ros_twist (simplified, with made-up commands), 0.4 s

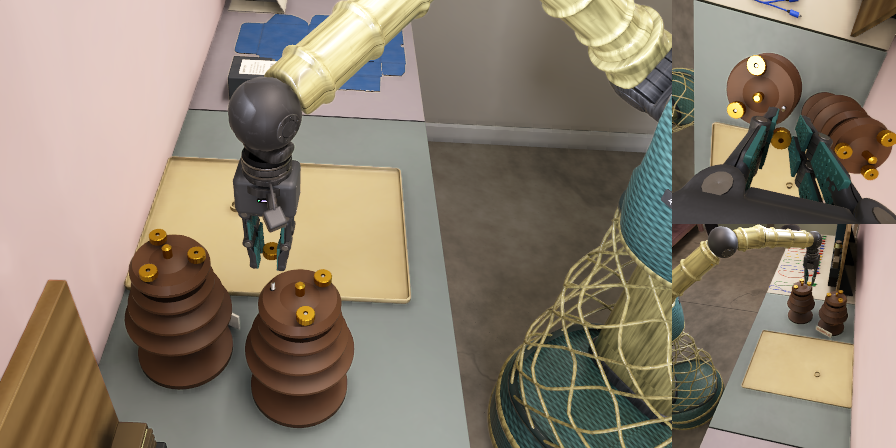R 933 -162 1111, 0 -1 -100, 82 -57 0, 25. Base. Camera 1189 421 1765, -39 -62 -69, -87 49 5

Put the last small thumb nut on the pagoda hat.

twist: {linear: {x: 0.020, y: 0.052, z: -0.048}, angular: {x: 0.02, y: 0.00, z: 0.07}}
gripper: {position: 0.019}
cmd_vel: {linear: {x: 0.000, y: 0.000}, angular: {z: 0.000}}
